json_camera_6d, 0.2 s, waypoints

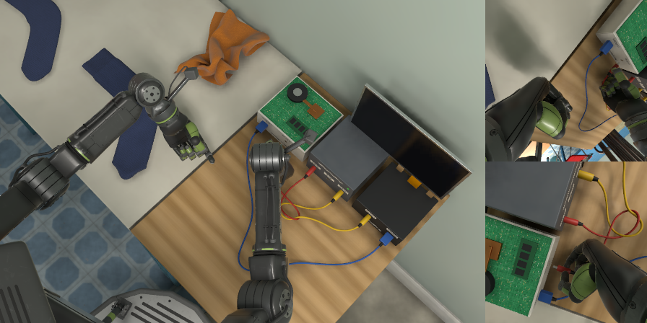R 78 -27 1366, -17 -47 87, 46 74 49, 1, tips 17 34 107, 19 54 109, 6 45 62, -10 43 55, -22 42 50. L -77 -5 1292, 61 79 -3, 0 -4 -100, 0, tips 21 -44 80, 17 -48 125, 6 -44 74, -10 -40 66, -22 -39 59. Base. Camera 1294, 0 -36 -93
{"right": {"position": [0.078, -0.027, 1.366], "rotation": [0.873, -0.481, -0.086, 0.457, 0.741, 0.493], "gripper": 0.001, "thumb": [0.017, 0.034, 0.107], "index": [0.019, 0.054, 0.109], "middle": [0.006, 0.045, 0.062], "ring": [-0.010, 0.043, 0.055], "little": [-0.022, 0.042, 0.050]}, "left": {"position": [-0.077, -0.005, 1.292], "rotation": [0.794, -0.608, 0.019, -0.003, -0.035, -0.999], "gripper": 0.000, "thumb": [0.021, -0.044, 0.080], "index": [0.017, -0.048, 0.125], "middle": [0.006, -0.044, 0.074], "ring": [-0.010, -0.040, 0.066], "little": [-0.022, -0.039, 0.059]}, "base": [0.000, 0.000, 0.000]}

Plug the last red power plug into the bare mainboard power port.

{"right": {"position": [0.082, -0.029, 1.368], "rotation": [0.874, -0.479, -0.089, 0.457, 0.743, 0.489], "gripper": 0.000, "thumb": [0.019, 0.044, 0.101], "index": [0.022, 0.041, 0.101], "middle": [0.006, 0.045, 0.062], "ring": [-0.010, 0.043, 0.056], "little": [-0.022, 0.042, 0.050]}, "left": {"position": [-0.077, -0.005, 1.292], "rotation": [0.794, -0.608, 0.020, -0.002, -0.035, -0.999], "gripper": 0.000, "thumb": [0.021, -0.045, 0.080], "index": [0.017, -0.048, 0.125], "middle": [0.006, -0.044, 0.074], "ring": [-0.010, -0.040, 0.066], "little": [-0.022, -0.039, 0.060]}, "base": [0.000, 0.000, 0.000]}
